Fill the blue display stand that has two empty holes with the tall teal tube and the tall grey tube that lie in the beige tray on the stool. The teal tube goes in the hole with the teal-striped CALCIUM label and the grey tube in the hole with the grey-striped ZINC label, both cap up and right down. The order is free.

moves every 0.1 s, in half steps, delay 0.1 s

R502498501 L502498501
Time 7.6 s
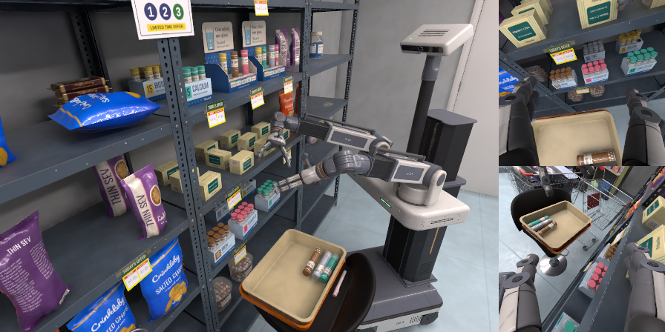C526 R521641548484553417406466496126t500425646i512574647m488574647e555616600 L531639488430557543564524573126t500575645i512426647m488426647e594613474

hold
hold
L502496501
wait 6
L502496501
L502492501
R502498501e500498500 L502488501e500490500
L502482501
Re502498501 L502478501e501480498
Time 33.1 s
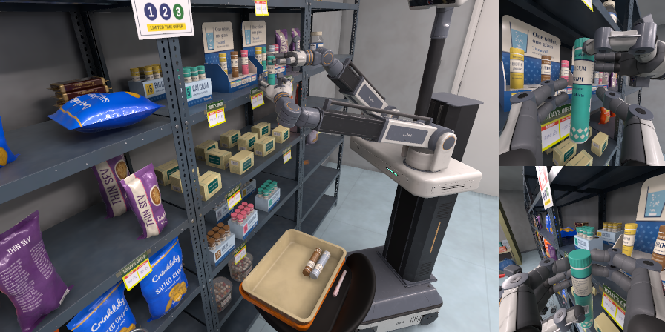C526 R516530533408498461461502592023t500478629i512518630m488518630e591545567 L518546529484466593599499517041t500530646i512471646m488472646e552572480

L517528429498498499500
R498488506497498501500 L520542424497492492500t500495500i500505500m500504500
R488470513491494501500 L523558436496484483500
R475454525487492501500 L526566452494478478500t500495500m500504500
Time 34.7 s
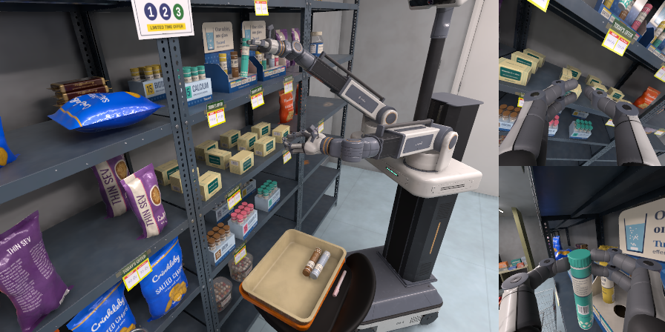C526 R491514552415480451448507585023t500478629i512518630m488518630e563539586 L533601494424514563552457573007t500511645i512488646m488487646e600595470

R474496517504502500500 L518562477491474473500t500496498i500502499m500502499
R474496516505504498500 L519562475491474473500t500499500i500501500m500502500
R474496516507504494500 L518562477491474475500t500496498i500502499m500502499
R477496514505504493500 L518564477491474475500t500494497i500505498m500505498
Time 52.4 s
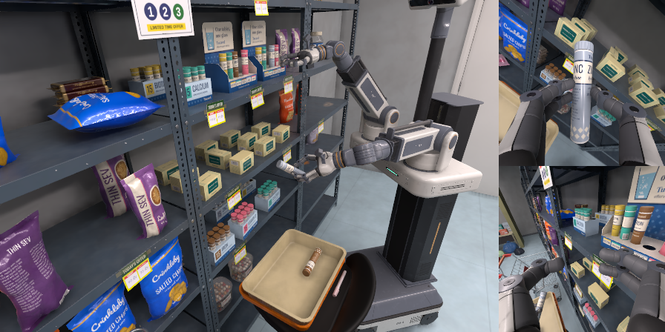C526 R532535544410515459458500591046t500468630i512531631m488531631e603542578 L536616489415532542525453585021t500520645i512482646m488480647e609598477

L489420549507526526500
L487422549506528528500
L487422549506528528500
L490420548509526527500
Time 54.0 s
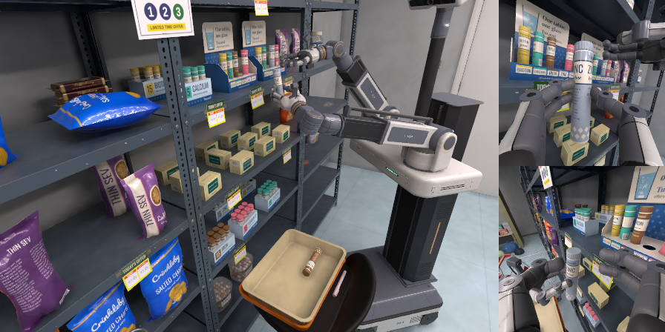C526 R532535545410515459458500591046t500468630i512531631m488531631e603542578 L526553534471470591596494528021t500520645i512482646m488480647e565576487

L495470528504512512500
L500484515
hold
hold
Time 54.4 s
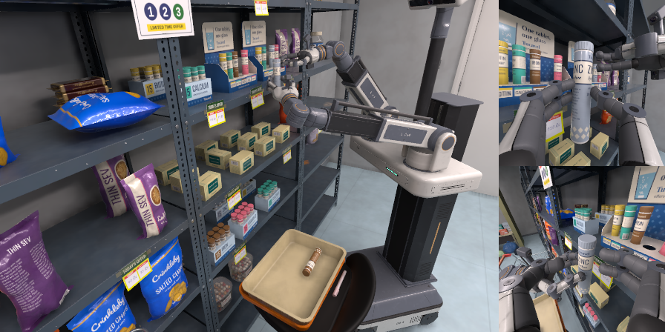C526 R532535545410515459458500591046t500468630i512531631m488531631e603542578 L524548539480466592598501521021t500520645i512482646m488480647e560574490

Li500512496
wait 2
R492492503494500500500
R481488503487500499500
R472490500487500499500
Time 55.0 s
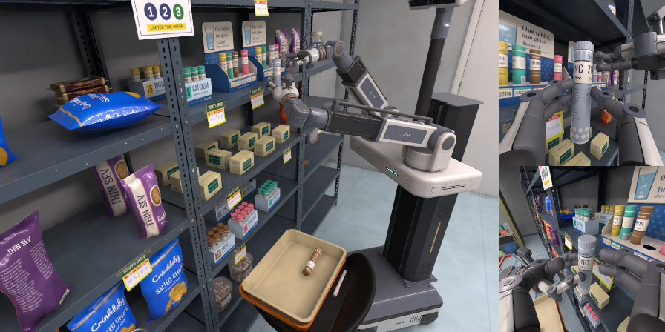C526 R531534545410514458458503591046t500468630i512531631m488531631e601542578 L525548539480466592598501521021t500520645i512482646m488480647e560575490

R470492494491498501500
R471496491
R477500488
R488500493
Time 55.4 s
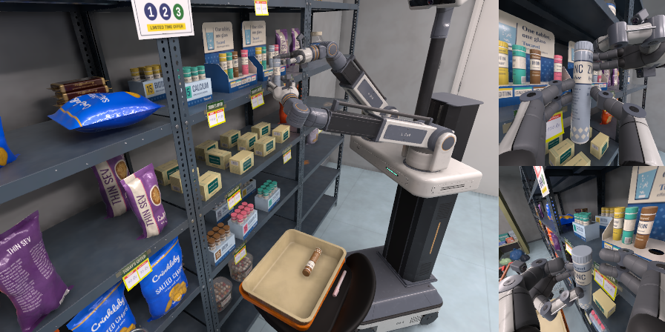C526 R524533543411512457457508590046t500468630i512531631m488531631e595542577 L524548539480466592598501521021t500520645i512482646m488480647e560575490

hold
hold
Rt500502500i500496500m500496500
Rt500503500i500495500m500495500
Ri500495500m500495500
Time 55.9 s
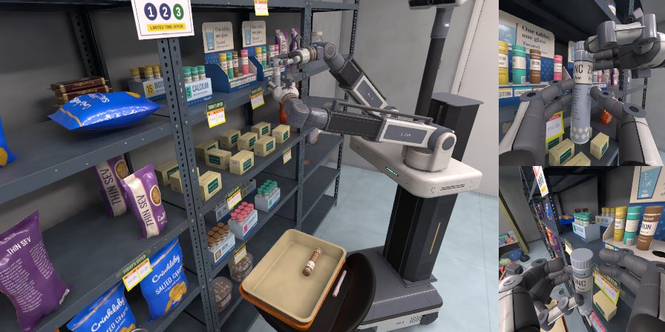C526 R523534543411512457457508590044t500469630i512529631m488529631e595542577 L524548539480466592598501521021t500520645i512482646m488480647e560575490

Rt500506500i500495500m500495500
Ri500495500m500495500
Ri500495500m500495500
Rt500503500i500495500m500495500
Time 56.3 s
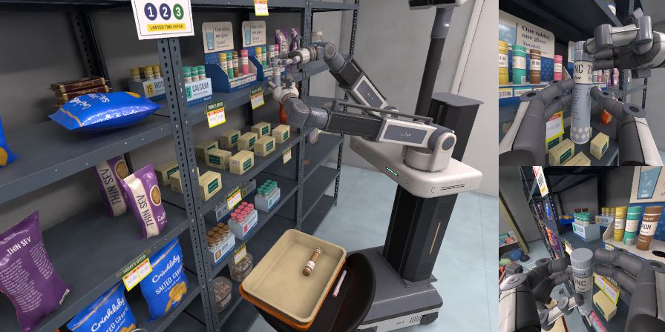C526 R523534543411512457457508590032t500474630i512523630m488523630e595542577 L524548539480466592598501521021t500520645i512482646m488480647e560575490

Rt500503500i500495500m500495500
Rt500503500i500495500m500495500
Rt500499500i500499500m500499500
Rt500503497i500497498m500497498
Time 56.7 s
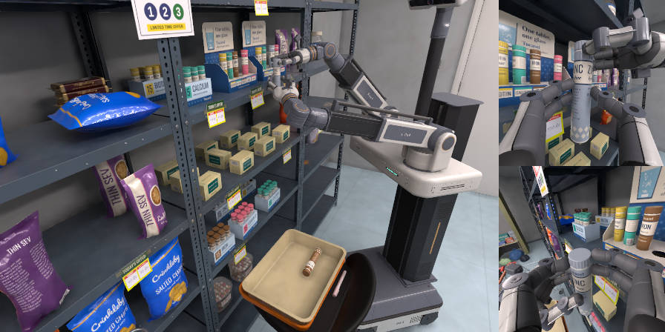C526 R523534543411512457457508590026t500476630i512519631m488519631e595542577 L524548539480466592598501521021t500520645i512482646m488480647e560575490

Rt500508495i500494496m500494496
Rt500511494i500491495m500491495
Ri500492496m500492496
Rt500511496i500491497m500490497
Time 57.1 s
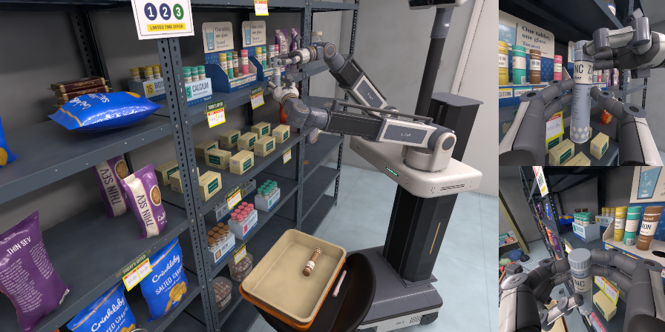C526 R523534543411512457457508590024t500478628i512518630m488518630e595542577 L525548539480466592598501521021t500520645i512482646m488480647e560575490

hold
Ri500490497
Ri500490496m500490496
hold
Lt500491497i500506498m500509497
Lt500499500i500501500m500501500
Lt500502500i500498500m500498500
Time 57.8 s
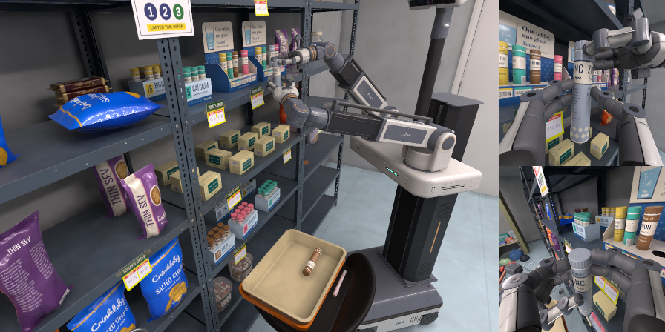C526 R523534543411512457457507590023t500478629i512518630m488518631e595542577 L524548539480466592598501521022t500520645i512482646m488480647e560575490

Lt500502500i500497500m500497500
Lt500503500i500496500m500496500
Lt500508500i500491500m500493500
hold
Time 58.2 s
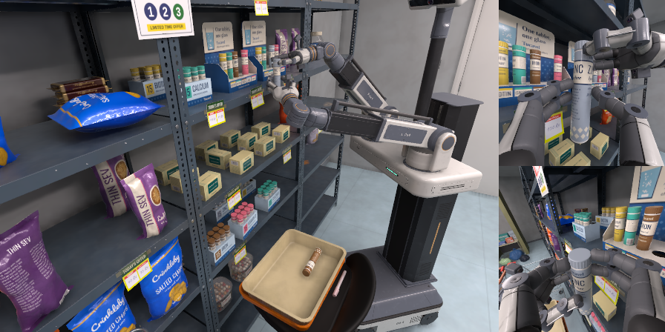C526 R523534543411512457457508590023t500478629i512518630m488518631e595542577 L524548539480466592598501521029t500524645i512479646m488477647e560575490

Lt500505500
Li500497500
hold
L504502489
